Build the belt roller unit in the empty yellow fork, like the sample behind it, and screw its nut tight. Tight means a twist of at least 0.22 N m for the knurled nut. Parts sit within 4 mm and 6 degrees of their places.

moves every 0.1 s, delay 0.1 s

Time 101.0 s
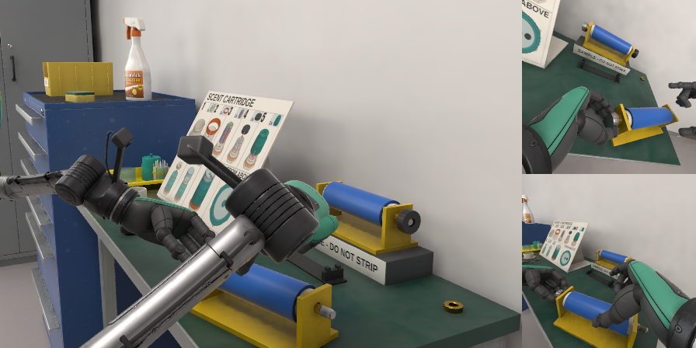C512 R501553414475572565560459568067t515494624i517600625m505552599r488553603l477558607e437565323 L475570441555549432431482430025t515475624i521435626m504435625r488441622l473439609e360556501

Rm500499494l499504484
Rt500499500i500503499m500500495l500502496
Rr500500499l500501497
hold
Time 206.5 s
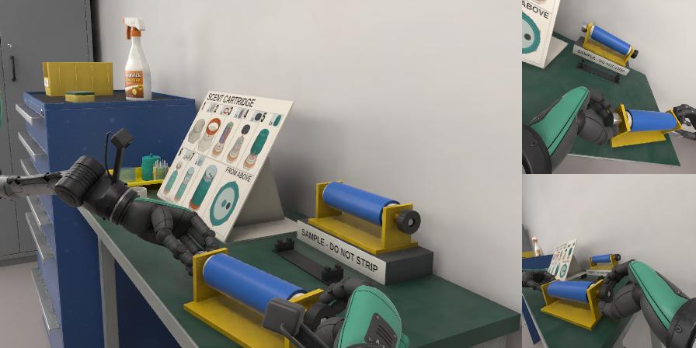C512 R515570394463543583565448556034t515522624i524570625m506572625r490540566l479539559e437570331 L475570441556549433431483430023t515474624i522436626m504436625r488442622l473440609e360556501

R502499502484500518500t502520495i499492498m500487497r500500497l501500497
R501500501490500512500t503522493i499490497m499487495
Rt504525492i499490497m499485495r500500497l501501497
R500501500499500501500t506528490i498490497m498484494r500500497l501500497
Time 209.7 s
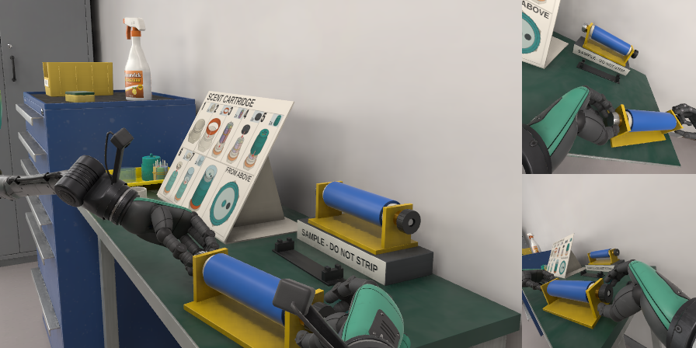C512 R515570394460545580568456559043t515518624i523576625m506576625r490541565l478539559e438568328 L475570441556549433431483430023t516474624i522436626m504436625r488442622l473440609e360556501

R499501500513500485500
hold
hold
hold
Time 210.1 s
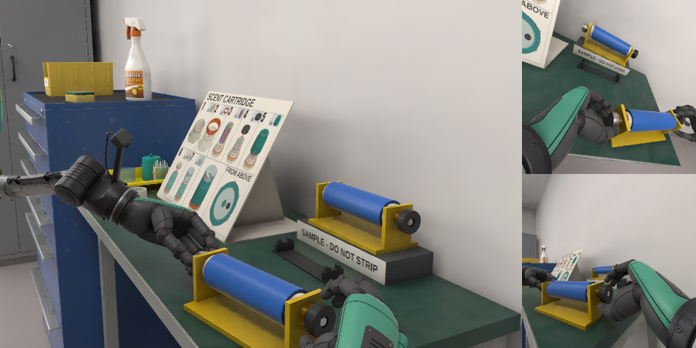C512 R515570394471536589554429546043t515518624i523576625m506576625r490540566l478539559e436574338 L475570441556549433431483430023t516474624i522436626m504436625r488442622l473440609e360556501

hold
R500501501t500504500i500495500m500495500
R501501501
Rt500504500i500495500m500495500
Rt500504500i500495500m500495500
R500500500499500501500t500499500i500495500m500495500
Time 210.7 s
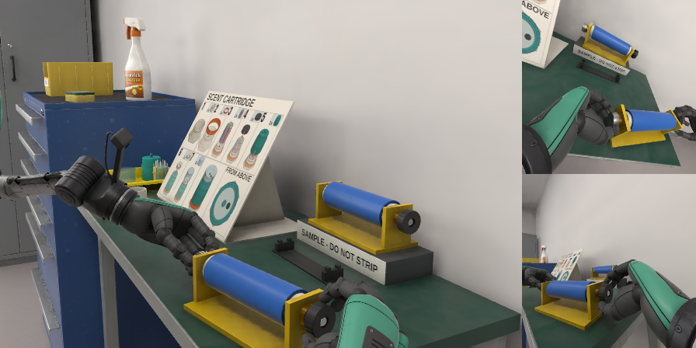C512 R516570395470536589554430546035t515521624i523571625m506571625r490540566l478539559e436574338 L475570441556549433431483430023t516474624i522436626m504436625r488442622l473440609e360556501

Rt500504499i500497499m500498499
R500501500499500501500t501516496i499493498m500493497r500501498l501500499
R500501500498500502500t502527492i499488496m500489495r500500497l501500497
R500500500496500504500t503529491i498486496m500486495
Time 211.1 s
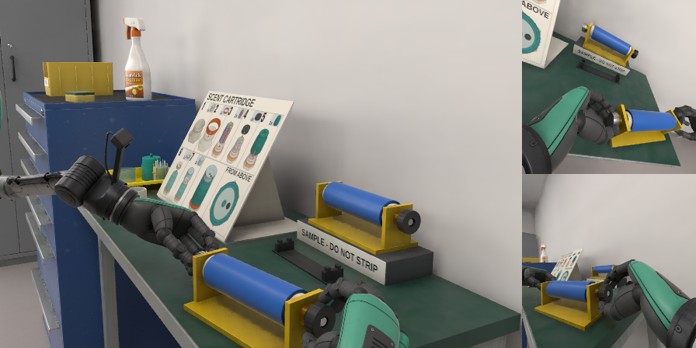C512 R516570395470536588554431547032t515522624i524570625m506570625r490540566l479539559e436574337 L475570441556549433431483430023t516474624i522436626m505436625r488442622l473440609e360556501

R500500500494500507500i498485496m499485495r500500497
R501500500493500509500r500500497l501500498
R501500500491500511500l501501498
R501501500489500512500t505528491m500486495r500500497l500501498e503488482
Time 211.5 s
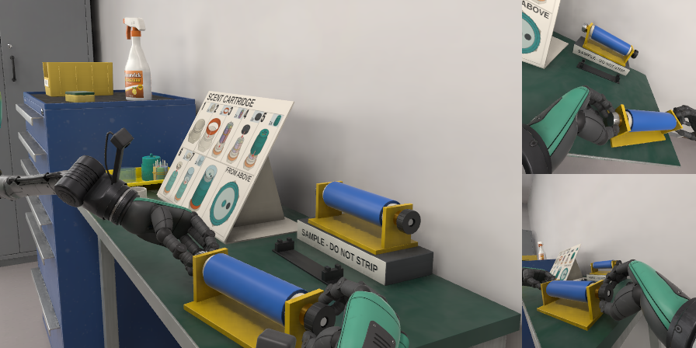C512 R516570395466539586560439552030t514524624i524569625m506569625r490540562l479539556e437572334 L475570441556549433431483430023t516474624i522436626m504436625r488442622l473440609e360556501

R501501500488500513500l500500498
R501502500489500513500t507529491m500487495r500500497l500500498
R501501500490500512500
R501501500491500509500
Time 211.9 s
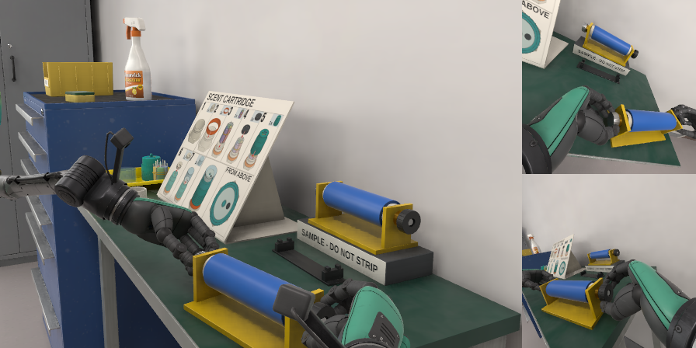C512 R516571395460545580568455558029t512524624i525569625m506568625r491540559l479540554e438568328 L475570441556549433431483430023t516474624i522436626m504436625r488442622l473440609e360555501

R500501499494500506500t510528490i497485496r499501499l500501499
hold
hold
Rt511528490r500501499l500501499 Lt501473491
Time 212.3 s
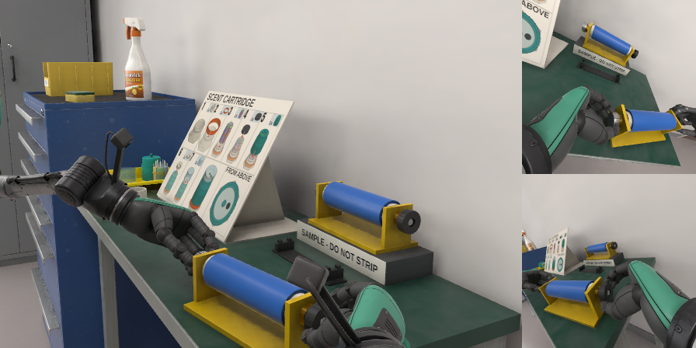C512 R516571395456547577572468561029t511525624i525569625m507568625r490541557l479541552e439566326 L475570441556549433431483430023t517474624i522436626m505437625r488442622l473440609e360555501

R500501499498499501500
R500501499496499504500
R500500499493500507500t511528490r500502499
R500501499491500509500
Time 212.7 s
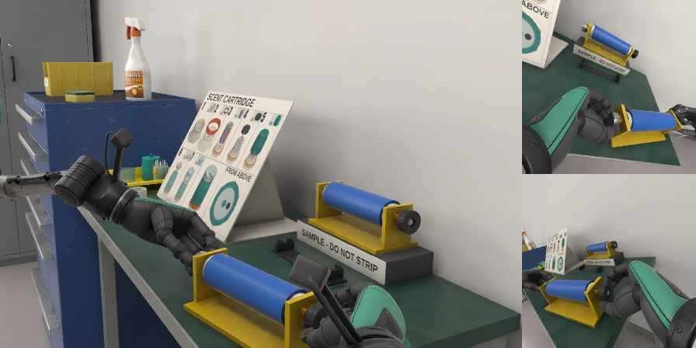C512 R516571395455547575572470562029t512525624i525569625m507568625r490541556l478542551e440565325 L475570441556549433431483430023t517474624i522436626m505437625r488442622l473440609e360555501

R500501499490500511500
R500501499489500512500t512528490i497484495
R500499499490500512500
R500499499493499508500
